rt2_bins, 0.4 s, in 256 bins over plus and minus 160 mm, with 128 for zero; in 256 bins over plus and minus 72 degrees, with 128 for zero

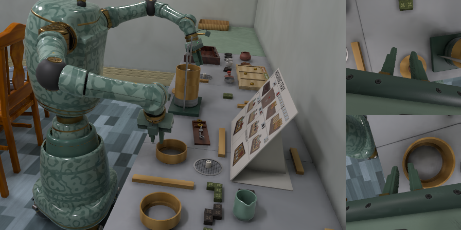R 512 -388 65, 1 39 -92, 100 -4 -1, 20. L 608 261 155, 36 -13 -92, -35 -94 -1, 28. Base. Camera 674 -1311 618, -11 89 -44, 99 14 4

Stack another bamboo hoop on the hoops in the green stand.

0 127 128 106 128 128 128 209 128 128 128 128 128 128 191 128 128 128
